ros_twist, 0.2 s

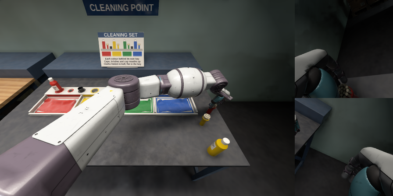R 423 -746 259, 0 0 -100, 98 -20 0, 56, tips 22 20 153, 30 96 155, 6 96 154. L 661 -452 99, 0 0 -100, -45 89 0, 43, tips 21 -26 153, 30 -89 155, 6 -89 155. Base. Head 0 46. Camera 200 0 636, 70 0 -72, 0 -100 0

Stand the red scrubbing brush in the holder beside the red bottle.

right_twist: {linear: {x: 0.000, y: 0.000, z: 0.000}, angular: {x: 0.00, y: 0.00, z: 0.00}}
right_gripper: {position: 0.055}
right_thumb: {thumb_x: 0.000, thumb_y: 0.000, thumb_z: 0.000}
right_index: {index_x: 0.000, index_y: 0.000, index_z: 0.000}
right_middle: {middle_x: 0.000, middle_y: 0.000, middle_z: 0.000}
left_twist: {linear: {x: 0.000, y: 0.000, z: 0.000}, angular: {x: 0.00, y: 0.00, z: 0.00}}
left_gripper: {position: 0.027}
left_thumb: {thumb_x: 0.000, thumb_y: -0.027, thumb_z: 0.000}
left_index: {index_x: 0.000, index_y: 0.010, index_z: 0.000}
left_middle: {middle_x: 0.000, middle_y: 0.004, middle_z: 0.000}
cmd_vel: {linear: {x: 0.000, y: 0.000}, angular: {z: 0.00}}
head: {pan: 0.00, tilt: 0.00}
